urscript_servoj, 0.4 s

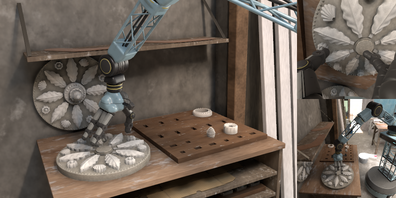R joints -9 57 -8 79 6 40 -80, 880 45 89, 10 -4 -99, 16 99 -3, 91, tips 0 -58 176, 30 124 157, 0 56 178, -30 123 159. Torso joints 628. Base. Camera 36 867 541, 61 -75 -27, -78 -62 -5
servoj([-0.1604, 0.9865, -0.1441, 1.3728, 0.1063, 0.6981, -1.4012])
rq_move(103)
set_thumb([0.000, -0.058, 0.176])
set_index([0.030, 0.124, 0.157])
set_middle([0.000, 0.056, 0.178])
set_ring([-0.030, 0.123, 0.159])
set_torso([0.628])
set_base([0.000, 0.000, 0.0000])

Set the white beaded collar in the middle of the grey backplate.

servoj([-0.0082, 0.9381, -0.1454, 1.4888, 0.1134, 0.5660, -1.5128])
rq_move(67)
set_thumb([0.000, -0.069, 0.175])
set_index([0.030, 0.124, 0.158])
set_middle([0.000, 0.066, 0.178])
set_ring([-0.030, 0.125, 0.157])
set_base([0.000, 0.000, -0.0001])
